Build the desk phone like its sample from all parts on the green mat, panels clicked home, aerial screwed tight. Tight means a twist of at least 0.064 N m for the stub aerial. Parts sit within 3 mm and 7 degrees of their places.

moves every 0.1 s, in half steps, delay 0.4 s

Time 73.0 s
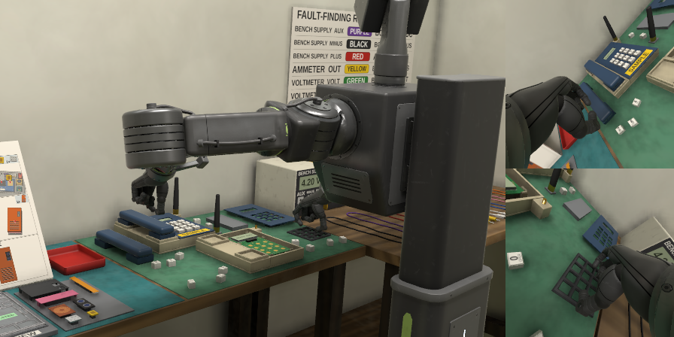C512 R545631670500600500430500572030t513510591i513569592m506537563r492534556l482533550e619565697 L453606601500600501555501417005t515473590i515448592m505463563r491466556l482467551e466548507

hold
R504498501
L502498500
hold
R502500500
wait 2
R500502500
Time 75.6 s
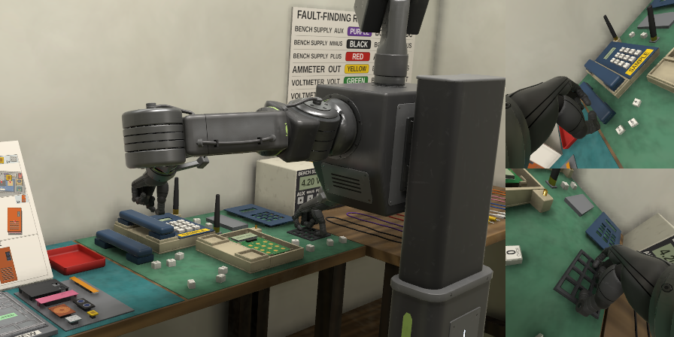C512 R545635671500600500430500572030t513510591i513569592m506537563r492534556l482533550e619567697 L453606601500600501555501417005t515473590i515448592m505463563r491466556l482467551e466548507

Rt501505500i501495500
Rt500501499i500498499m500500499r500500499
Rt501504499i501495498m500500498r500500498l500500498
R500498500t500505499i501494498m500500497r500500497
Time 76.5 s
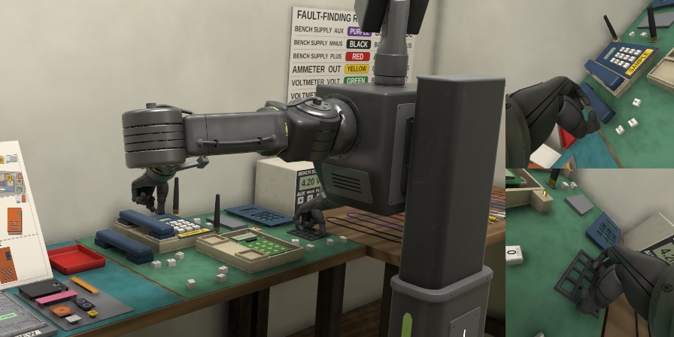C512 R545635671500600499430500572026t513512591i513565591m506537561r492534554l482533549e620566696 L453606601500600501555501417005t515473590i515448592m505463563r491466556l482467551e466548507

R403468431500502500500e285396509
R396486416m500500498r500500498l500501498e258390477 Le500500500
R403494401m500500498r500500498e265400442
R422494384e281410408
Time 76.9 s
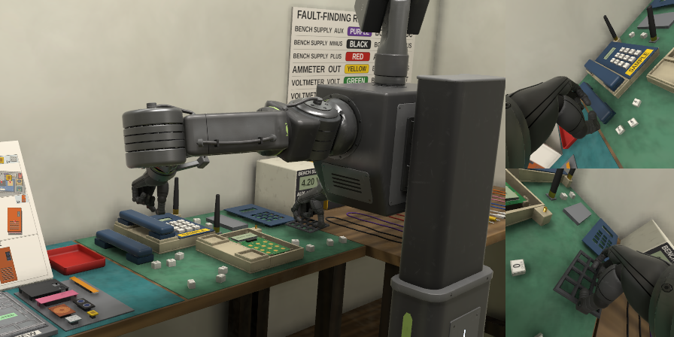C512 R542627669499600499430500571026t513512591i514565591m506537557r492533552l482533546e617563698 L453606601500600501555501417005t515473590i515448592m505463563r491466556l482467551e466548507

R441496371e304424384
R462496367500502500500m500501499r500501499l500501499e331434371
R475498371e362450369
R487500394e399464386
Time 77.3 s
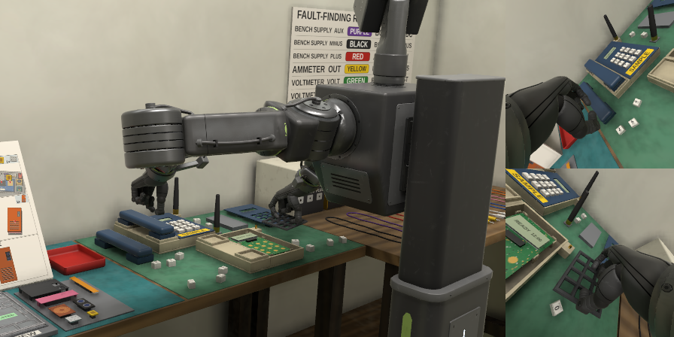C512 R526624656499600499430500572026t513513591i514565591m506537554r492533549l482534544e581547696 L453606601500600500556500417005t515473590i515448592m505463563r491466556l482467551e466548507

R493506419e431486410
R497514453r500501499e460500444
R500520476e478514474
R501518492
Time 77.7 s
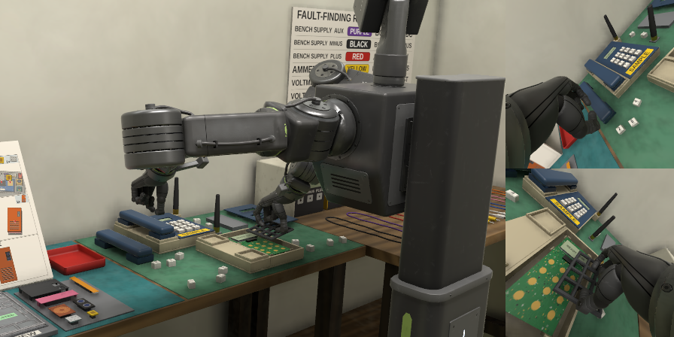C512 R517623635499600499431500573026t513513591i514565591m506538553r492534548l482535543e551535676 L453606601500600501555501417005t515473590i515448592m505463563r491466556l482467551e466548507

hold
Rr499501500
hold
hold
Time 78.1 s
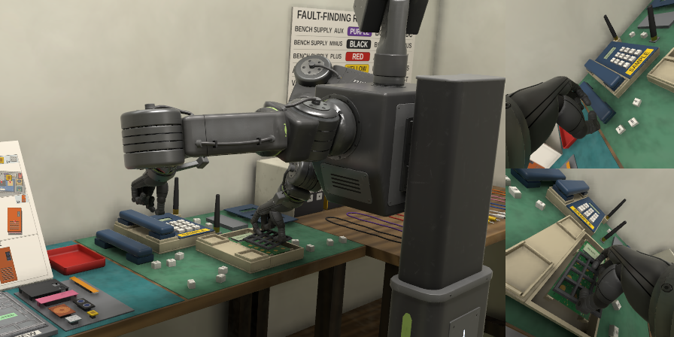C512 R516625624499600499431500573026t513512591i514565591m506538553r492535547l482535543e542534665 L453606601500600501555501417005t515473590i515448592m505463563r491466556l482467551e466548507

hold
hold
hold
R502498500500500502500
R504500501490500510500e514516523
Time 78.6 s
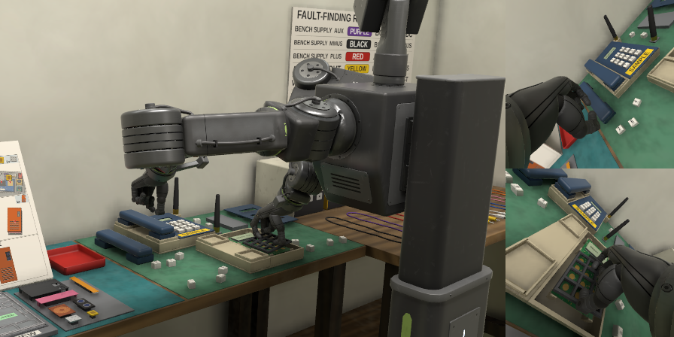C512 R516627624499600499431500573026t513512591i514565591m506538553r491536547l482535543e541535664 L453606601500600501555501417005t515473590i515448592m505463563r491466556l482467551e466548507

R506504503482502519500e526532544
R505508505478502522500
R505508505480502519500
R504510503488500512500e520530526
R504510501e513526519
R502512500
